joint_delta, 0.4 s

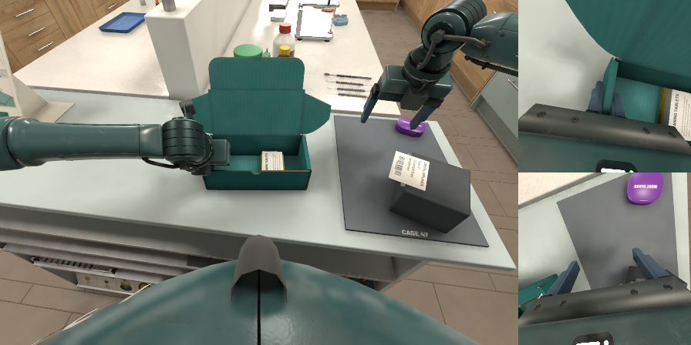R joints 96 52 -96 91 -95 81 -128, 544 -292 1013, 20 -3 -98, -20 -98 -1, 96. L joints 80 37 -99 113 -140 74 -93, 505 115 925, 58 -1 -81, 0 -100 1, 9. Torso joints 426. Base. Head 0 50. Camera 106 0 1350, 64 0 -76, 0 -100 0

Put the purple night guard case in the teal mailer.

R482465510277512487357500 L498501498501492498504498 B500500500
